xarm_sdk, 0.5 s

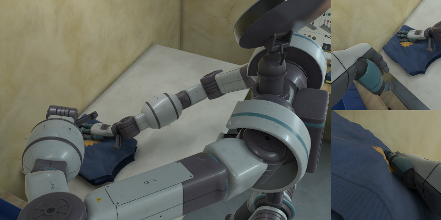R 777 -79 785, 37 -4 -93, 93 7 37, 36, tips 72 128 92, 37 179 118, 6 191 123. L 622 222 1085, -15 7 -99, -89 41 17, 28, tips 21 -34 153, 30 -82 155, 6 -82 155. Base. Camera -29 789 1989, 33 -68 -66, -90 -43 -1
right.set_servo_cartesian([776.7, -79.4, 784.9, 158.3, 3.7, 93.1])
right.set_gripper_position(261)
right.move_thumb(72.1, 128.2, 91.6)
right.move_index(37.2, 178.7, 117.8)
right.move_middle(6.1, 191.4, 123.1)
left.set_servo_cartesian([622.3, 221.9, 1085.5, 170.5, -0.2, -114.8])
left.set_gripper_position(199)
left.move_thumb(21.1, -33.9, 153.5)
left.move_index(29.6, -82.1, 154.8)
left.move_middle(5.7, -82.1, 154.6)
base.move(0.0, 0.0, 0.0)

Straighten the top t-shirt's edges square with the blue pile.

right.set_servo_cartesian([776.8, -78.8, 782.8, 158.7, 3.8, 93.1])
right.set_gripper_position(234)
right.move_thumb(72.1, 128.0, 91.8)
right.move_index(38.1, 175.7, 121.0)
right.move_middle(7.0, 186.5, 128.8)
left.set_servo_cartesian([622.9, 222.0, 1084.9, 170.4, -0.2, -114.8])
left.set_gripper_position(197)
left.move_thumb(21.2, -33.4, 153.8)
left.move_index(29.8, -82.4, 154.8)
left.move_middle(5.7, -81.9, 154.5)
